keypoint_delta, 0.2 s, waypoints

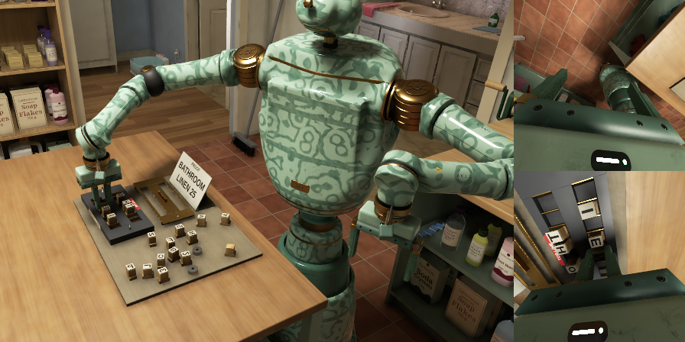R -406 741 1107, 0 100 1, -82 1 -57, 20. L 281 617 741, 0 100 0, -83 0 56, 110. Base. Camera 799, 2 49 87, 100 -4 0

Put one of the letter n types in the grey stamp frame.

R501510500490500495508500507 L500500500 B500500500
